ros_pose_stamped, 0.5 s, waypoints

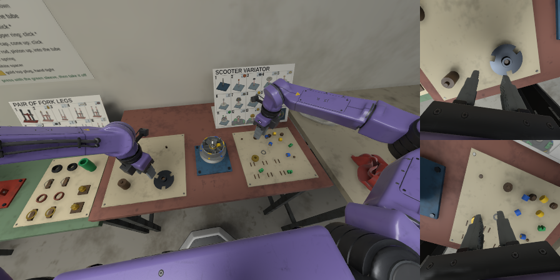R 500 -294 107, 0 1 -100, 51 -86 -1, 28. L 390 190 101, 2 -1 -100, -51 -86 0, 42. Base. Head -9 53. Camera 124 -12 604, 60 -9 -80, -15 -99 0
right_pose: {position: {x: 0.4999, y: -0.2935, z: 0.1075}, orientation: {x: -0.964, y: -0.265, z: -0.001, w: 0.005}}
right_gripper: {position: 0.0279}
left_pose: {position: {x: 0.3902, y: 0.1895, z: 0.1012}, orientation: {x: 0.965, y: -0.262, z: 0.008, w: 0.001}}
left_gripper: {position: 0.0418}
base: {forward: 0.0000, left: 0.0000, turn_left: 0.000}
head: {pan: -0.150, tilt: 0.919}

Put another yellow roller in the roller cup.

right_pose: {position: {x: 0.5192, y: -0.4198, z: 0.0659}, orientation: {x: -0.997, y: 0.073, z: 0.000, w: 0.000}}
left_pose: {position: {x: 0.3902, y: 0.1900, z: 0.1010}, orientation: {x: 0.965, y: -0.262, z: 0.008, w: 0.001}}
